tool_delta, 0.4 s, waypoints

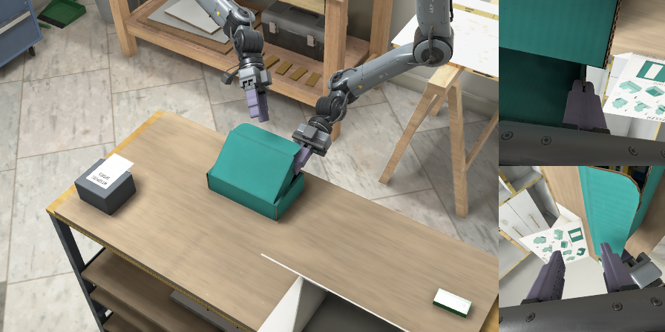R -40 1156 1302, 11 53 -84, 36 77 53, 48. L 48 1261 1200, -53 29 -80, 84 2 -55, 2. Base. Camera 1380, -4 72 69, 100 6 0

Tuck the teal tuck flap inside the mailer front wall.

R505505526500500500500 L500500500500499500498
